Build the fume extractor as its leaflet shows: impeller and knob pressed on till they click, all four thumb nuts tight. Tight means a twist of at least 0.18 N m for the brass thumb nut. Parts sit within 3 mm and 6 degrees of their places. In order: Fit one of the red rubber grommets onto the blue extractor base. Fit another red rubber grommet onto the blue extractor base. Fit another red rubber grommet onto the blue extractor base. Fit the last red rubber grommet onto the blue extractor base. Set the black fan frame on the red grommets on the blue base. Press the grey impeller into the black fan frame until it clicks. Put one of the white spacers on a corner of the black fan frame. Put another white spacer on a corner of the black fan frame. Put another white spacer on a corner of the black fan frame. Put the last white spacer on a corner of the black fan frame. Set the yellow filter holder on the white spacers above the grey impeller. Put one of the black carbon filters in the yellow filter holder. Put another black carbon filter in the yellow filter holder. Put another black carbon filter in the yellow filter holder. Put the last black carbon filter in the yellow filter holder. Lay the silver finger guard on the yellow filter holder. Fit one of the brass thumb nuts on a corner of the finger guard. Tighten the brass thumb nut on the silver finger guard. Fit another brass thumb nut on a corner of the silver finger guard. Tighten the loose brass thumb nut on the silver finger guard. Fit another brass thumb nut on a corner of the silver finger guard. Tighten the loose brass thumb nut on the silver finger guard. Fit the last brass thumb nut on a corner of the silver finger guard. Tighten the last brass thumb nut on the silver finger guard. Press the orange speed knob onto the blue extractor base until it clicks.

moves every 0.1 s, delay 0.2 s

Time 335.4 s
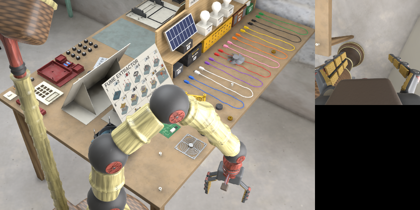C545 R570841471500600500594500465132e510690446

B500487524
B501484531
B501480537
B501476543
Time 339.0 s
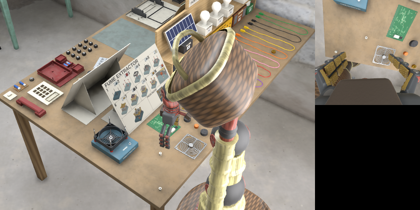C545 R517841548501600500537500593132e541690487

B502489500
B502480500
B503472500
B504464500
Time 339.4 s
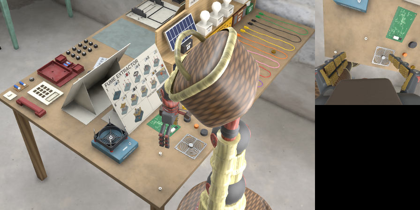C545 R516841550501600500535500594132e542690490

B505457500
B506450500
B506445500
B507440501
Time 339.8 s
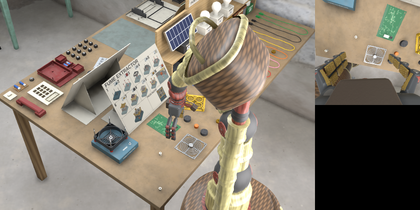C545 R524841563500600500535500594132e550690503

B507436501
B508433500
B508431500
B508431501
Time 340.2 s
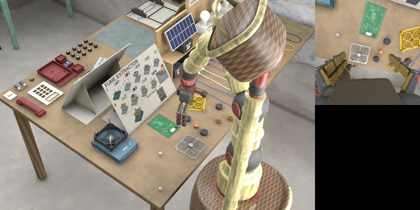C545 R538841585501600500535500594132e563690524

B508431501
B508432500
B507435500
B507439501
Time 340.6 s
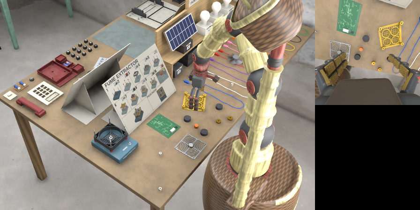C545 R553841611500600500535500594132e579690550

B507443501
B506448500
B505455500
B504462501
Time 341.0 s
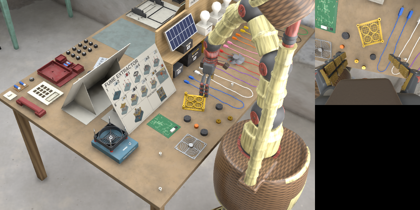C545 R567841634500600500535500594132e593690573

B503469501
B503476500
B502485500
B501494500
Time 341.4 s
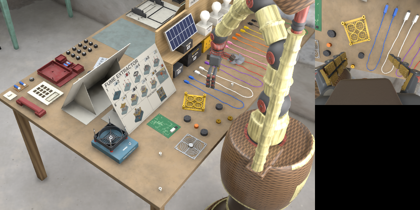C545 R576841648500600500535500594132e601690587

hold
hold
hold
hold
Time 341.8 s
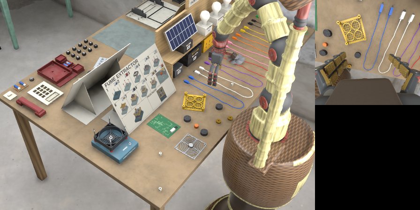C545 R578841652500600500535500594132e603690591

hold
hold
hold
R501490501
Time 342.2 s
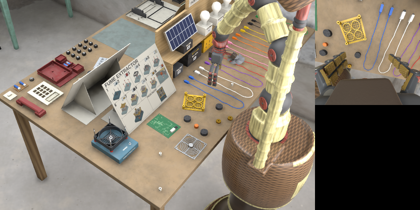C545 R578841652500600500535500594132e603690591

R504483505500500500460
R510486516500500500460
R516494528500500500460
R520502538
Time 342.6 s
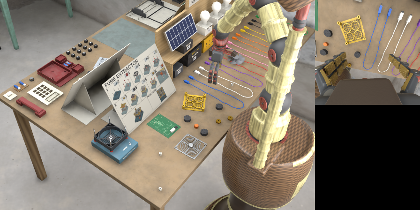C545 R579838653500600500535500594132e605689590

R523507543
R524509544501500500460
R524508544501500500460
R524507543502500499460
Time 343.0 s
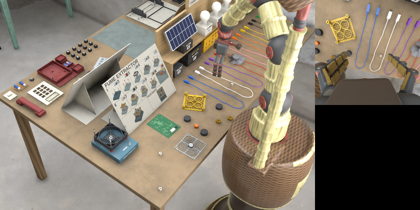C545 R586838668500600499535501594124e607693600

R524507543502500499460
R524508544501500499460
R524508544501500500465
R524508544
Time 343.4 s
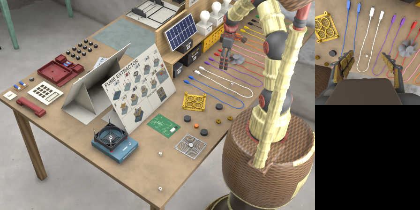C545 R597842688500600499535501594088e611702613

R524508543
R524507543
R523507544
R524508544
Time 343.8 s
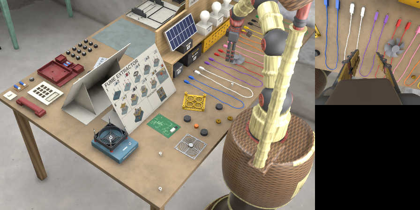C545 R606846705499600499535501594056e616713626

R523508543
R522507540
R519507535
R513511523
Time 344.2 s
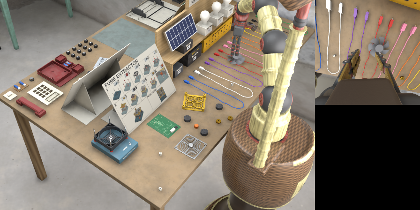C545 R617851728500600499535501594053e621728638

R507513512
R502508503
hold
hold
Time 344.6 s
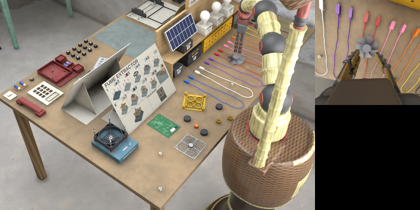C545 R623856739500600499535501594053e624740645

hold
hold
hold
R496504498
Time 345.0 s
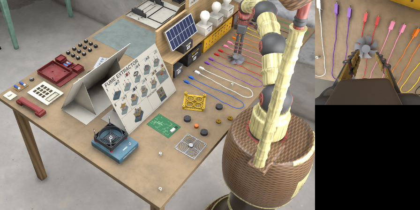C545 R623857739500600500535500594053e624740645

R493509496
R494517496
R497521498
R499521498
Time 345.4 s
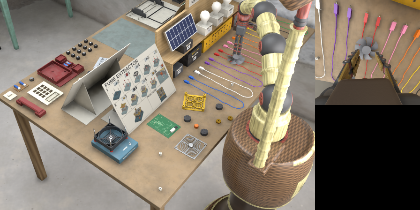C545 R622859739500600500535500594053e623742645

R500516498
R500509499
R500506498
hold
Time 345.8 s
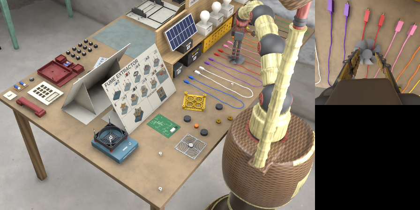C545 R621869739500600500535500594053e623747647

hold
hold
hold
hold
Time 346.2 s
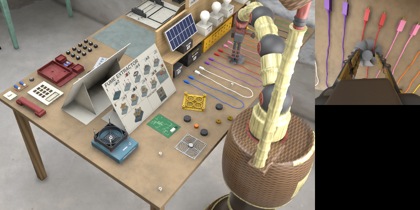C545 R621871739500600500535500594053e623748647

R501497498
hold
hold
hold
R500498498500500500473
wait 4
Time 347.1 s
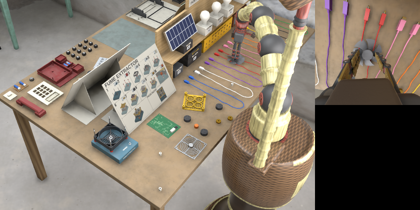C545 R621871738500600500535500594053e623748647

hold
hold
hold
hold
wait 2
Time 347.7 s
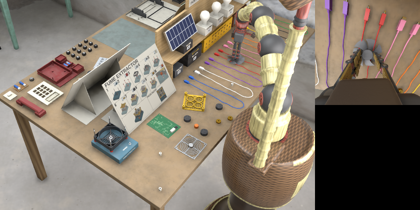C545 R621871738500600500535500594039e623748647

hold
hold
hold
R500492499
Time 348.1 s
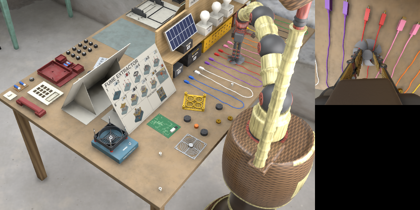C545 R621871738500600500535500594038e623748647

R500485499
R500478499
R500476498
R500478498
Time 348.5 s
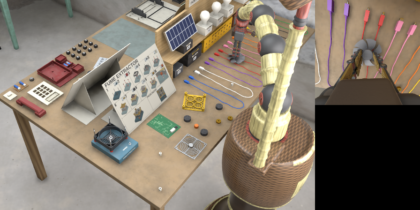C545 R621868739500600500535500594038e623746647

R500483498
R500490498
hold
hold
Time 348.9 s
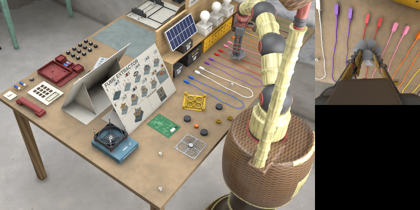C545 R621859738500600500535500594038e623741645

hold
R499489497
R495480493
R483477483
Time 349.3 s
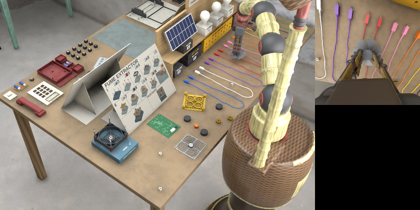C545 R621859738500600500535500594038e623741645

R472482472
R465486465
R461489462
R461490461
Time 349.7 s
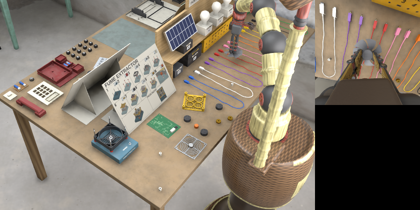C545 R614852732500600500535500594038e619730640

R461490462
R461490462
R461491461
R461490461
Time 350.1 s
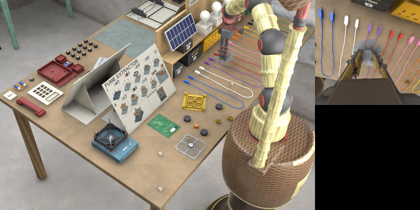C545 R595848714500600501535499594038e611718630

R461490461
R460490461
R460491461
R461490462500500500500
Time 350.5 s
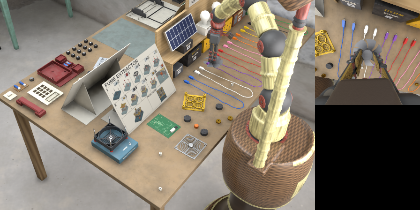C545 R578845697500600500535499594038e602709620

R461491462
R461490462
R460490462
R461490462
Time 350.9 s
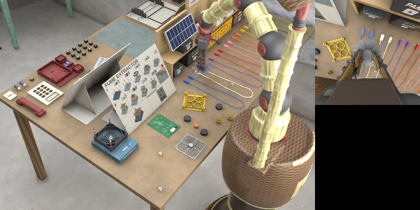C545 R561841680501600501535499594038e595703610

R461491461
R460490462
R461491461
R461490462
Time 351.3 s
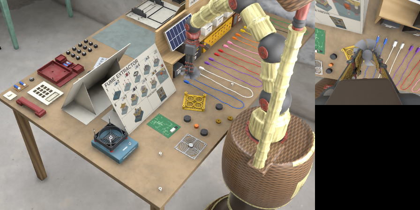C545 R543838664501600501535499594038e587698600

R461491462
R460491462
R460491462
R461490462
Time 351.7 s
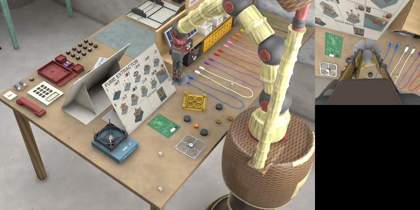C545 R528835649501600501535499594038e581696591

R461490462
R461491463
R461491463
R461490463
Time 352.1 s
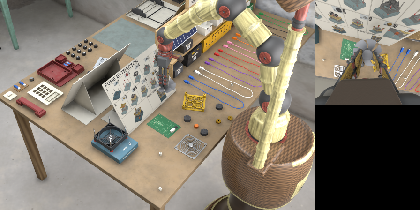C545 R509831631501600501535499594038e574695582

R461490463
R461491463
R461491464
R461490464
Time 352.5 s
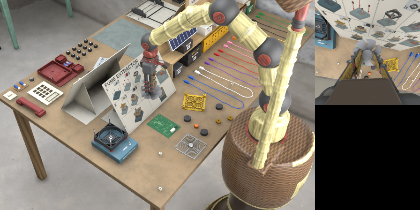C545 R492828614501600501535499594038e567695575

R462491463
R462491463
R462491463
R462492463
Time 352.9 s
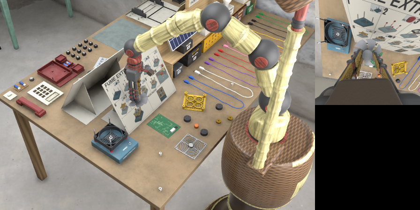C545 R474825598501600501535499594038e558698568

R462495464
R463506464
R465516466
R472525472
